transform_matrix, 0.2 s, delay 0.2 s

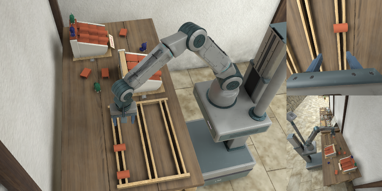R 618 121 123, 3 0 -100, 100 -6 3, 68. Base. Camera 690 795 1169, -14 -60 -79, -97 23 1
matrix: 0.056 0.998 0.030 0.618 0.998 -0.056 -0.001 0.121 0.000 0.030 -1.000 0.123; gripper: 0.068
base: 0.000 0.000 0.000

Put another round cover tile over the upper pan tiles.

matrix: 0.053 0.999 0.003 0.651 0.999 -0.053 0.003 0.184 0.003 0.003 -1.000 0.082
